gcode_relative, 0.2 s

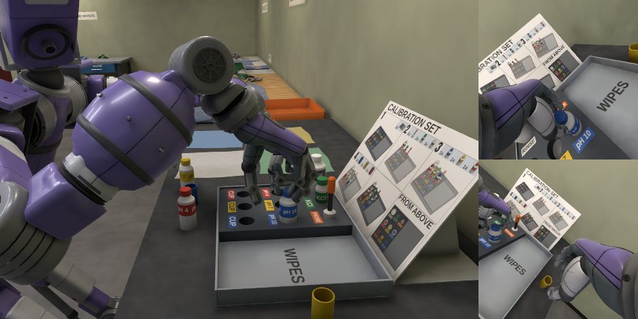R 561 -324 233, 0 0 -100, 99 17 0, 44, tips 15 17 124, 24 76 125, 6 76 125, -10 40 66. L 628 -59 108, -1 0 -100, -97 26 1, 35, tips 15 -21 125, 24 -70 125, 7 -71 126, -10 -42 58. Base. Camera 493 -816 480, 3 93 -36, 100 -4 -3

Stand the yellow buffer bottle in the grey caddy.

T1 G91 G1 X0.0 Y0.0 Z0.0 A0.0 B0.0 C0.0 S43.5
T2 G91 G1 X0.0 Y0.0 Z0.0 A0.0 B0.0 C0.0 S44.8
T2 M100 (index) 0.1 -1.4 0.0
T2 M100 (ring) 0.0 0.6 2.5
